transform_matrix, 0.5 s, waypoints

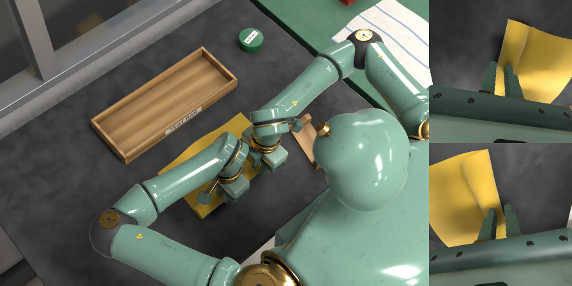R 361 -56 38, 0 1 -100, -100 -4 0, 16. L 361 60 39, 1 -2 -100, 100 4 1, 16. Base. Camera -79 510 1363, 37 -34 -87, -64 -77 3
right matrix: 0.037 -0.999 0.004 0.361 -0.999 -0.037 0.005 -0.056 -0.005 -0.004 -1.000 0.038; gripper: 0.016
left matrix: -0.042 0.999 0.011 0.361 0.999 0.042 -0.022 0.060 -0.023 0.010 -1.000 0.039; gripper: 0.016
base: 0.000 0.000 0.000

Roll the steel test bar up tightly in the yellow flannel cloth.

right matrix: 0.037 -0.999 -0.001 0.415 -0.999 -0.037 0.003 -0.053 -0.003 0.001 -1.000 0.035
left matrix: -0.042 0.999 0.007 0.415 0.999 0.042 -0.023 0.063 -0.023 0.006 -1.000 0.039
